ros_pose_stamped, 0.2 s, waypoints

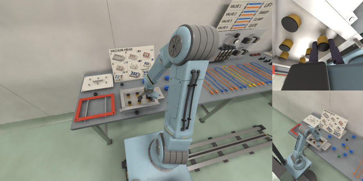R 420 -11 50, 0 0 -100, -69 -72 0, 27. Base. Camera 17 168 625, 65 -14 -75, -21 -98 0
pose: {position: {x: 0.4199, y: -0.0107, z: 0.0496}, orientation: {x: 0.927, y: -0.374, z: 0.001, w: 0.000}}
gripper: {position: 0.0266}
base: {forward: 0.0000, left: 0.0000, turn_left: 0.000}

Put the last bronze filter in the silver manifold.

pose: {position: {x: 0.4200, y: -0.0107, z: 0.0431}, orientation: {x: 0.928, y: -0.374, z: 0.002, w: 0.000}}
gripper: {position: 0.0170}
